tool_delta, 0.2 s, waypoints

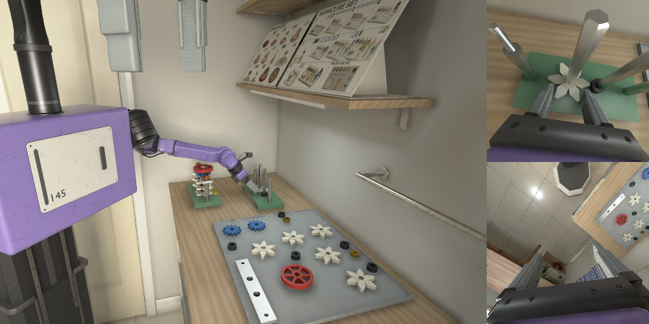R -79 -9 306, 0 100 0, 39 0 92, 94. L 54 525 1254, 63 76 16, 25 0 -97, 53. Base. Camera 572, 0 30 95, 100 -1 0

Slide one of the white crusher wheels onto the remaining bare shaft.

R500500500 L499500500501500500502 B500500500
